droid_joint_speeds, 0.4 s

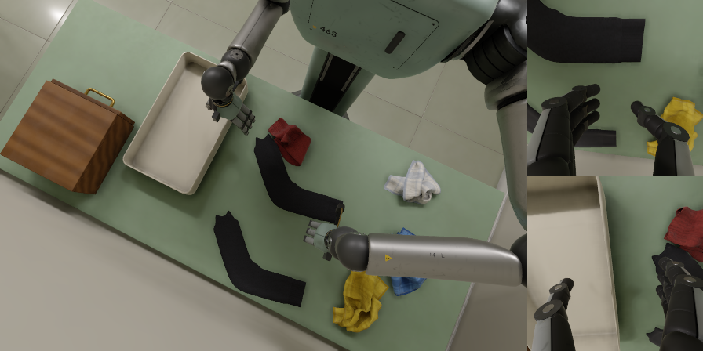R joints -29 4 -1 140 9 -112 -96, 277 -247 886, -1 1 -100, -1 100 1, 126, tips 0 -72 145, 23 70 147, 0 71 147, -23 71 147. L joints 92 34 -119 104 -62 -5 75, 481 182 890, 0 0 -100, -12 99 0, 45, tips 0 33 145, 23 -30 147, 0 -30 147, -23 -30 147. Torso joints 823. Base. Camera 508 -5 1783, -12 -6 -99, -46 89 0

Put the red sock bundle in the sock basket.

[0.00, 0.00, 0.00, 0.00, 0.00, 0.01, 0.00, 0.01, 0.000, 0.000, 0.000, 0.000, 0.000, 0.000, 0.000, 0.000, 0.000, 0.000, 0.000, 0.000, -0.03, -0.06, 0.01, -0.52, 0.02, 0.22, -0.27, 0.64, 0.000, 0.000, 0.000, 0.000, 0.000, 0.000, 0.000, 0.000, 0.000, 0.000, 0.000, 0.000, 0.003, 0.000, 0.000, 0.000]
